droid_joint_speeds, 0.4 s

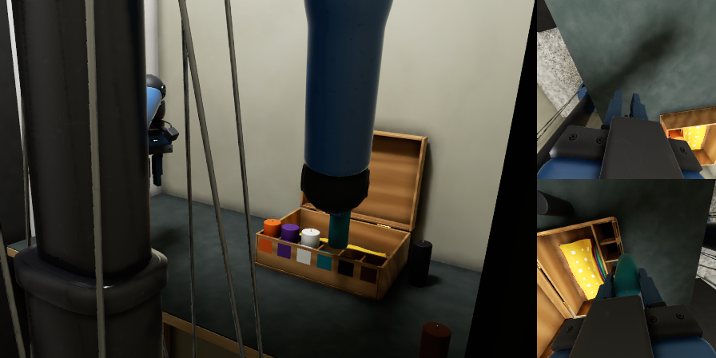R joints -18 6 104 0 -110 107, 449 -99 206, 0 0 -100, -100 0 0, 43. L joints 29 -5 117 0 -112 38, 354 366 203, 0 0 -100, 92 -39 0, 18. Torso joints 844. Base. Camera -446 -421 527, 84 47 -27, 50 -86 4

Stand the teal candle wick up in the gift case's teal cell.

[-0.09, 0.28, -0.48, 0.00, 0.19, 0.09, 0.63, 0.00, 0.00, 0.00, 0.00, 0.00, 0.00, 0.81, 0.000, 0.000, 0.000, 0.000]
